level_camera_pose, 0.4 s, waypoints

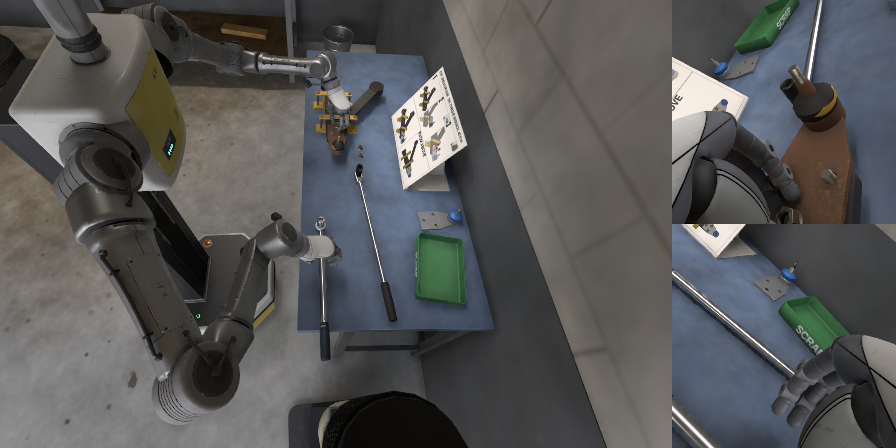R 10 879 386, 0 100 0, 97 0 25, 43, tips 14 21 134, 25 81 135, 7 80 136, -11 81 131. L 67 928 1004, -1 100 2, -67 -2 75, 23, tips 15 -30 134, 25 -71 135, 7 -67 134, -11 -44 69. Base. Camera 1025, 6 87 50, 100 -7 0
R503720347500600500597500525043t500500500i500500500m500500500r500500500 L517732501499600502433498575023t500500500i500500500m500500500r500500500 B500500500

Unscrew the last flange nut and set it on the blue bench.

Rt500499500 L517732501500600500521500598023t500499500i501500501m500497502r500500503 B500500501
